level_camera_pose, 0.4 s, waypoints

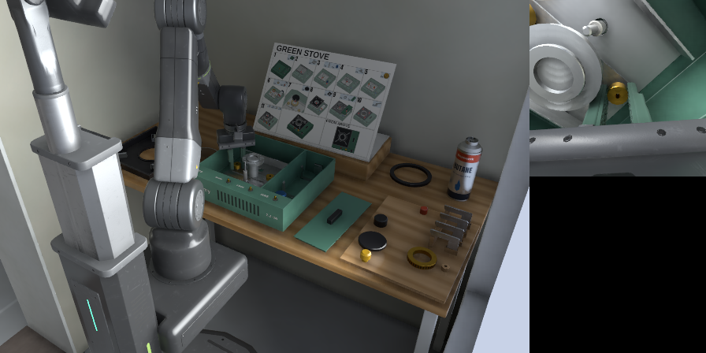R -95 791 1280, 0 100 0, -97 0 -24, 23. Base. Camera 829, -1 55 84, 100 1 0
R476698570500600500403500476023 B500500500

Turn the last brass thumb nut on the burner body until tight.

R476698570500600500420500440038
